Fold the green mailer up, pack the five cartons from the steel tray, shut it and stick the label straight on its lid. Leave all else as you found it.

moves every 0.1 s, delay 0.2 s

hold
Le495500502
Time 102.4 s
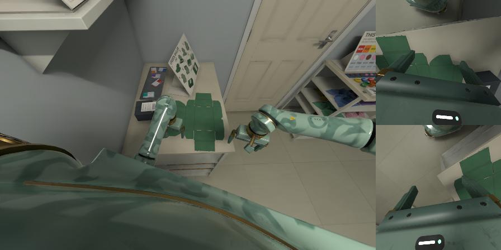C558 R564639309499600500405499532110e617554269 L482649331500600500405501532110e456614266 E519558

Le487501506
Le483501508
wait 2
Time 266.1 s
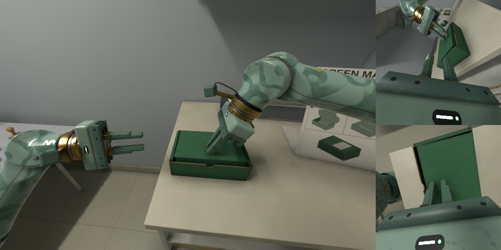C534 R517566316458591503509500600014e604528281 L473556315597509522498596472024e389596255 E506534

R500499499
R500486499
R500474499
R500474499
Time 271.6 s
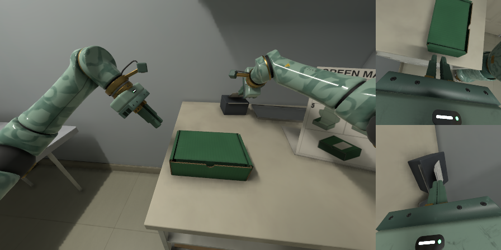C534 R564550399501565576500424565000e584526290 L480556334564577494491500400010e403556296 E506534

R501479482
R501489489
hold
hold
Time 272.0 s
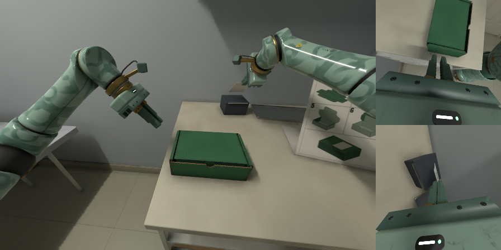C534 R564540395501565576500424565000e588521287 L480556334564577494491500400010e402556297 E506534

hold
R495499491
R489499482500501500500
R482498469499502500500
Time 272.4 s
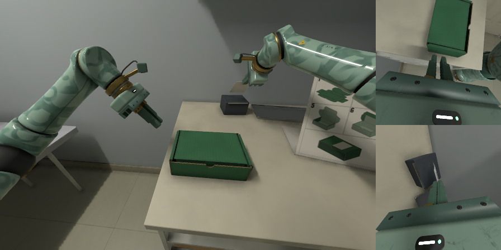C534 R564540395501565576500424565000e589521286 L480556334564577494491500400010e402556296 E506534

R474498457
R467498446499501501500
R462498438499501501500
R459498433
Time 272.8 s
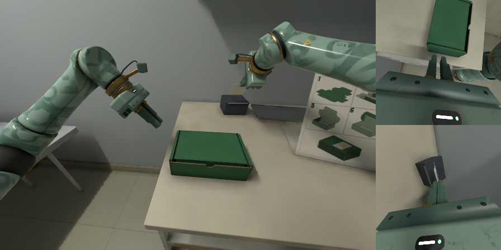C534 R553539376503565576502424565000e598516280 L480556334564577494491500400010e402556296 E506534

R457498430498502500500e498473486
R458499431
R460499433498501500500
R465499440498501500500
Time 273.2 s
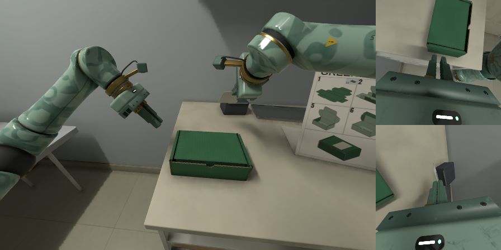C534 R537539351504565576503424565000e598505274 L480556334564577494491500400010e402556296 E506534

R470502447498502500500
R480515457
R489526468
R495521482
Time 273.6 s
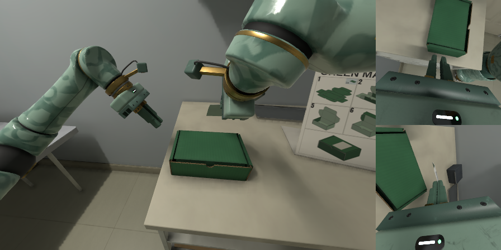C534 R524541324506566575504425566000e592498273 L480556334564577494491500400010e403556297 E506534

R498508494
hold
hold
R501505498499500501500
